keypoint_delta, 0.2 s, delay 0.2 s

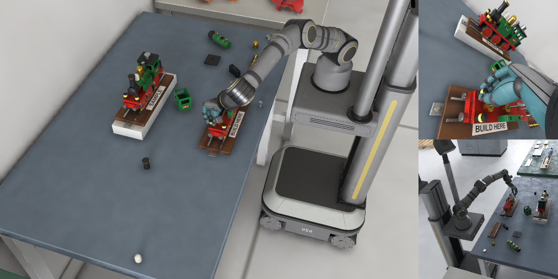R 0 964 963, -1 100 1, -66 -1 75, 6, tips 13 31 104, 20 50 105, 5 49 105. Base. Camera 1061, -1 74 68, 100 1 0

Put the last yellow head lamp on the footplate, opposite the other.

R500507500496499504504500495t500507498i499497499m500496498 B500500500
